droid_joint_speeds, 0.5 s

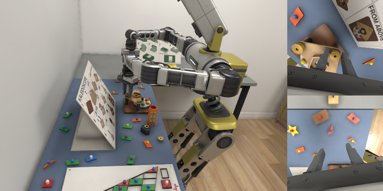R joints 90 81 -88 108 -89 92 -76, 380 -400 152, -1 0 -100, -97 -23 0, 56. L joints 89 -13 -100 66 -87 81 -58, 407 -139 87, 0 0 -100, 68 -73 0, 33. Torso joints 374. Base. Camera 489 899 675, -15 -86 -49, -99 12 9

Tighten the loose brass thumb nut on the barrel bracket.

[0.01, 0.00, 0.00, 0.00, 0.00, 0.01, 0.00, 0.49, 0.07, 0.00, -0.08, 0.01, 0.11, -0.07, 2.01, 0.70, -0.003, 0.000, 0.000, 0.000]
